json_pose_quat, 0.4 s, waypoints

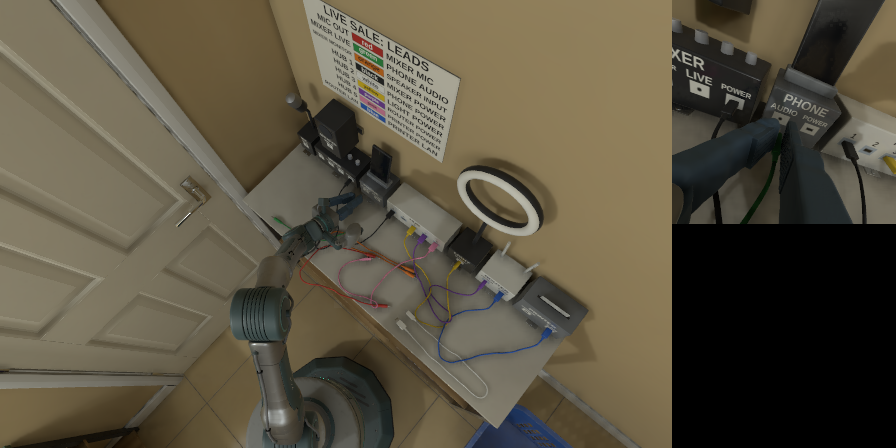R 715 149 903, 89 -32 -32, -30 -95 11, 7. Base. Camera 273 -177 2046, 27 28 -92, 45 -88 -14
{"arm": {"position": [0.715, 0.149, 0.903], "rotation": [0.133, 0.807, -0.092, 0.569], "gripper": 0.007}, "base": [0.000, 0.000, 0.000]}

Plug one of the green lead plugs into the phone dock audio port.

{"arm": {"position": [0.730, 0.145, 0.903], "gripper": 0.000}, "base": [0.000, 0.001, 0.000]}
